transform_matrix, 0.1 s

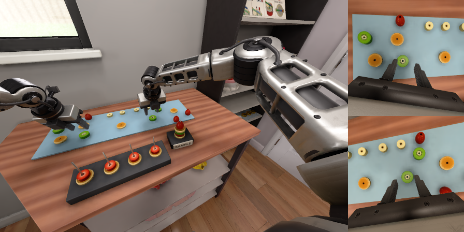R 606 -96 68, 41 3 -91, 8 -100 1, 45. L 593 208 72, 41 -10 -91, -23 -97 0, 45. Base. Camera 122 -31 388, 75 -28 -59, -35 -94 0
right matrix: 0.906 0.082 0.414 0.606 0.078 -0.997 0.026 -0.096 0.415 0.008 -0.910 0.068; gripper: 0.045
left matrix: 0.885 -0.226 0.407 0.593 -0.204 -0.974 -0.098 0.208 0.418 0.004 -0.908 0.072; gripper: 0.045
base: 0.000 0.000 0.000

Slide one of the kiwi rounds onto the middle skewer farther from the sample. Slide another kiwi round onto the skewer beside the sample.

right matrix: 0.908 0.072 0.412 0.617 0.069 -0.997 0.022 -0.098 0.413 0.009 -0.911 0.061
left matrix: 0.888 -0.209 0.409 0.604 -0.189 -0.978 -0.091 0.214 0.418 0.004 -0.908 0.062
